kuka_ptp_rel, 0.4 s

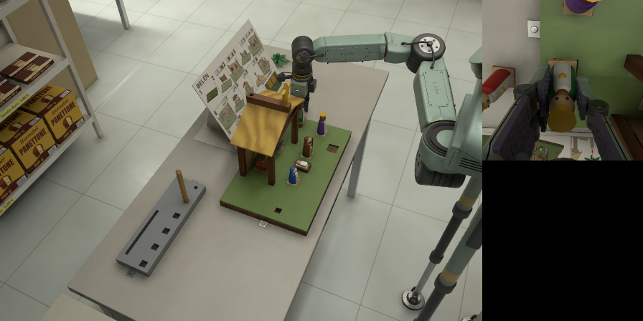R joints 73 108 -88 98 -72 89 21, 698 -196 95, 0 0 -100, -8 100 0, 25. Torso joints 603. Base. Camera 289 904 1142, 35 -57 -74, -89 -46 -7

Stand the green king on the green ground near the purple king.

PTP_REL {A1 -0.84, A2 0.00, A3 -0.42, A4 -0.77, A5 0.24, A6 -0.19, A7 2.41}
GRIP(0.0)
